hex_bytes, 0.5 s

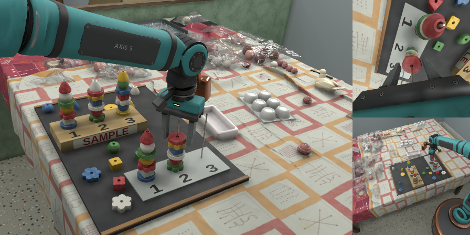R 38 519 761, 0 100 0, -92 0 39, 57. Camera 636, 3 52 85, 100 -7 0

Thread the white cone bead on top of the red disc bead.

6469954E58008008007BC
